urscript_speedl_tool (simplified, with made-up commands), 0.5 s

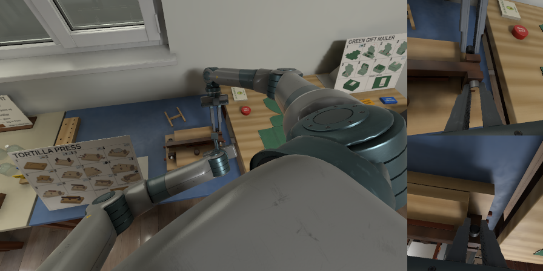R 68 729 511, 11 77 -63, 99 0 17, 19. L 86 728 406, 15 73 67, 93 -34 16, 17. Base. Head -39 57. Camera 815, 0 84 54, 100 0 0

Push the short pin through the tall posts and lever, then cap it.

right: speedl(in_tool([-0.013, 0.001, 0.012, 0.00, 0.00, 0.00]), a=5)
right: rq_move(254)
left: speedl(in_tool([0.000, 0.000, 0.000, 0.00, 0.00, 0.00]), a=5)
left: rq_move(255)
set_base([0.000, 0.000, 0.000])
set_head([0.00, 0.00])
